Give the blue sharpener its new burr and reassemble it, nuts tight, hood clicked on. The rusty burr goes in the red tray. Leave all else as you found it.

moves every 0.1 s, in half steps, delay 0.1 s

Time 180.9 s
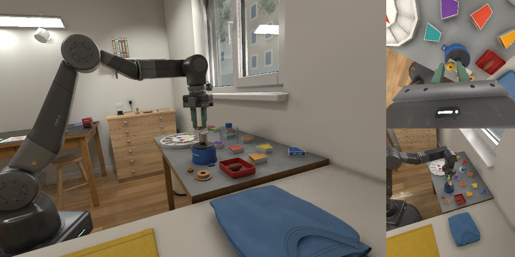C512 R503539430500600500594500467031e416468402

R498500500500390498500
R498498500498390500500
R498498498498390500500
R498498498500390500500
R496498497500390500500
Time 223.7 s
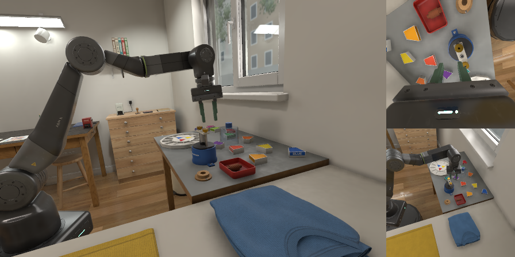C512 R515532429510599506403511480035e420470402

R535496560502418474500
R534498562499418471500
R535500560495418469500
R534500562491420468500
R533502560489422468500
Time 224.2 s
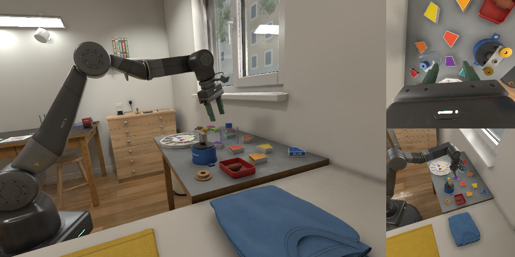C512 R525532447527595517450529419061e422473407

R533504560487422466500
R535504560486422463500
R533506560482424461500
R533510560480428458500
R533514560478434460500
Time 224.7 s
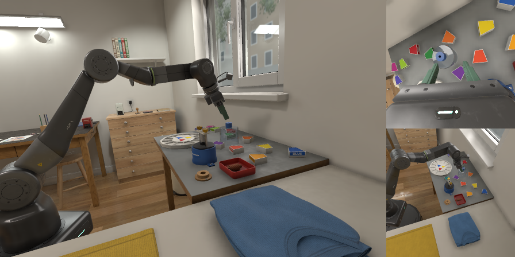C512 R535534464542586528526518405061e424477413

R532516554479442464500
R522522542486462475500
R512520526494482487500
R504512511
hold
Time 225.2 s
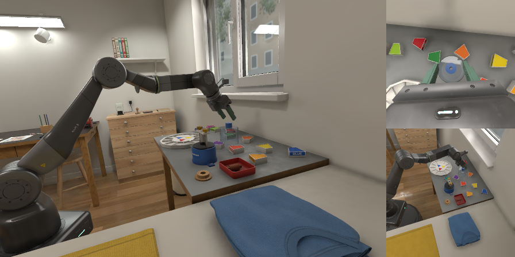C512 R541540474549581533555500417061e427482418

R498498498500500500500
hold
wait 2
R498512498
R498524498
R498526500
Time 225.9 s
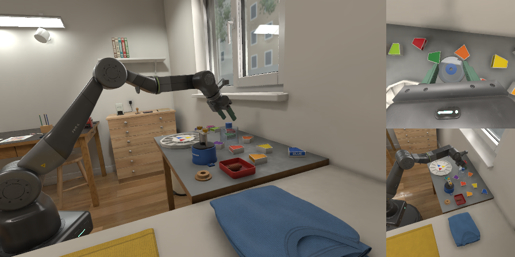C512 R541542474549581533555500417061e428483418

R496522499
R496518497
R498514498
hold
hold
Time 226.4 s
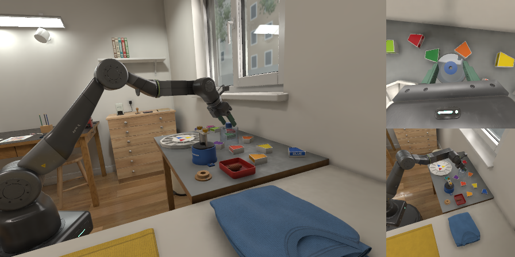C512 R541548474549581533555500417061e428483418

R498496498500500500460
R498498498500500500460
R498498498500500500460
hold
R498496500500500500460
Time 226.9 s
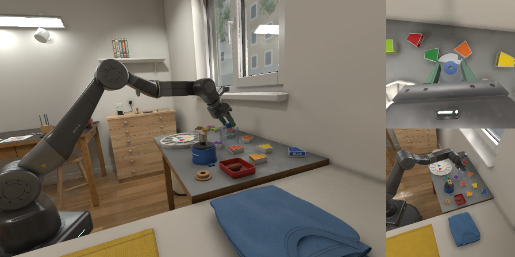C512 R541548474549581532555500417032e428483418

R498498500500500500469
hold
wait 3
R496478497
R495454493
R488426484500502500500
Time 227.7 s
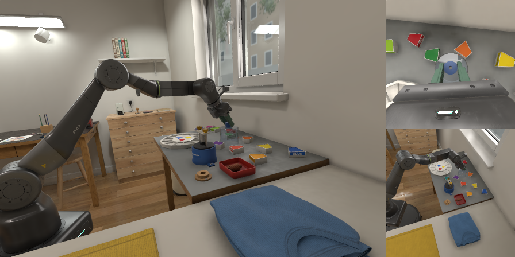C512 R541545474549581532555500417031e428482418

R481410470500504500500
R469404452500506500500
R459410439500506500500
R451418427500508500500
R446428420500508500500
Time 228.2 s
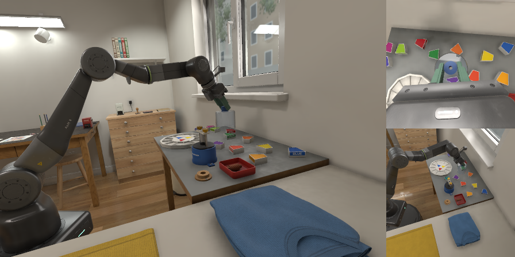C512 R533522462550581530551500414031e416470408

R441440413500508500500
R440448411500508500500
R438458409500508500500
R437470405500508500500
R438488409500506500500
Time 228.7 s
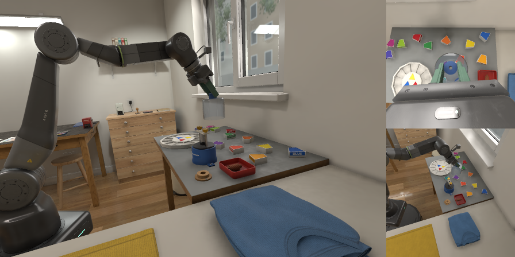C512 R516507436553581526544500410031e396457392

R446504420
R464522448498502502500
R482528475
R493518491500502500500
hold
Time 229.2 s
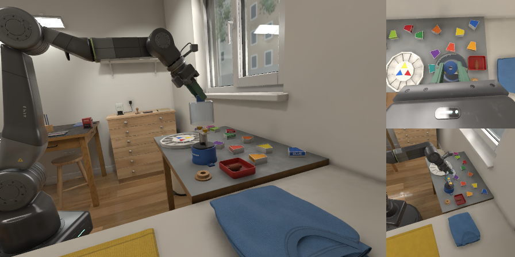C512 R508512424553581525542500409031e387454386

hold
R498498500
R498502500
R498520500
R498540500
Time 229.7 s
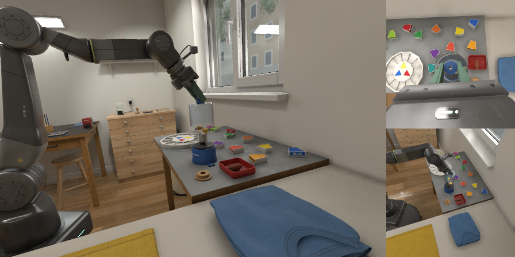C512 R507515424553581525542500409031e387454386

R498556500
R498564500
R498560500500500502500
R498548500
R498532498
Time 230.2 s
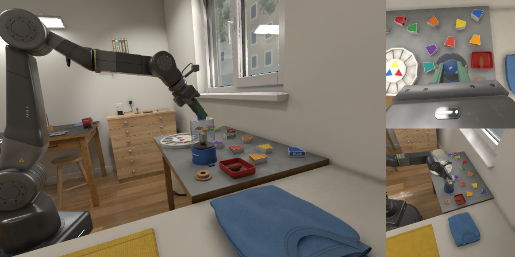C512 R507530424553581525542500409031e390455388

R498524498
R498522500
R500522500
R500532500
R502540500
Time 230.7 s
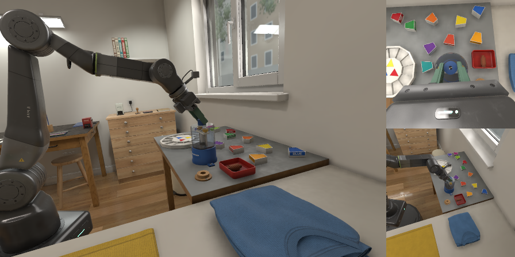C512 R507532424554580525542500409031e391455388

R502542502
hold
hold
R500528500
R500516500
R498506500
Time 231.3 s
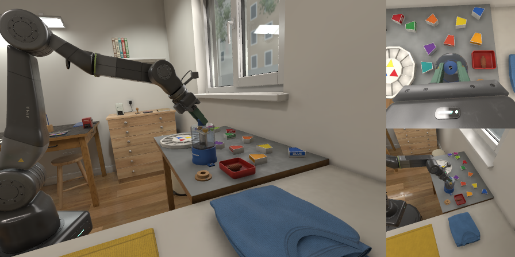C512 R507533424555580525542500409031e391455388

R498496500
R498494500
hold
hold
R498496500
R498500500500500502519
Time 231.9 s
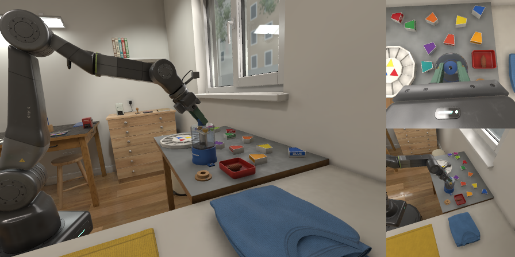C512 R507533424554581525542500409031e391455388

hold
hold
hold
hold
hold
R498496498500500500540
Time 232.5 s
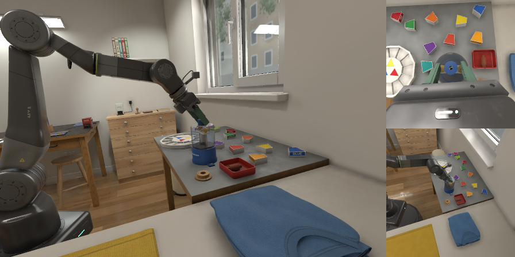C512 R507533424553581525542500409050e391455388

R498476498500500500540
R494454497500500500539
R477434490
R460422481
R444424473
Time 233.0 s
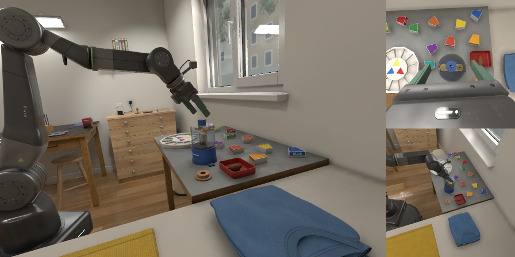C512 R503520422553581525542500409110e384453385

R436438469
R445458475
R464476484
R483490491
R494498497
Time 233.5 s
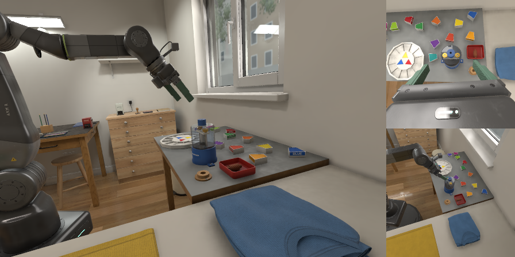C512 R491509416553581525542500409110e371451379

hold
hold
hold
hold
hold
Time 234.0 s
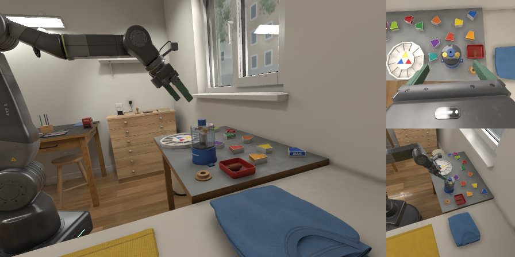C512 R491509417553581525542500409110e371451379

hold
hold
hold
hold
hold
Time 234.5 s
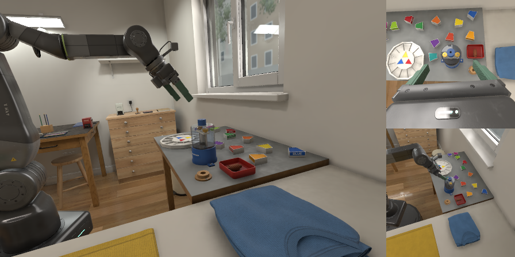C512 R491509417553581525542500409110e371451379

done
